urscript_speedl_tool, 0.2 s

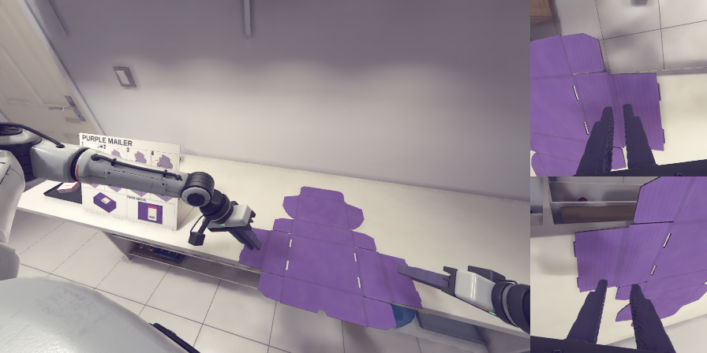R 372 479 210, -19 76 62, -90 -39 21, 31. L -33 498 300, 44 90 3, -87 42 25, 14. Base. Head 26 38. Camera 550, 0 62 79, 100 0 0

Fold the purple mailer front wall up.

speedl(in_tool([0.125, 0.037, -0.111, -0.72, 0.04, 0.48]), a=5) # right
rq_move(186) # right
speedl(in_tool([0.157, -0.001, 0.011, 0.70, 0.34, -0.13]), a=5) # left
rq_move(233) # left
set_base([0.000, 0.000, 0.00])
set_head([0.00, 0.00])
